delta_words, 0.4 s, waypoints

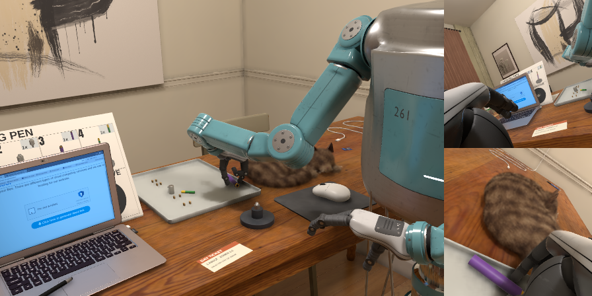R 16 512 1244, -5 99 15, 94 0 33, 13, tips 15 27 125, 15 66 126, 6 44 74. L 202 422 693, -39 74 54, 78 58 -23, 96, tips 15 12 123, 21 -106 124, 4 -106 125. Base. Camera 535, -1 31 95, 100 4 0

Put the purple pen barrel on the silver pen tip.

R left 4 down 5 near 2 cw 4 close 1t500500500i500501500m500500500 L right 0 B500500500
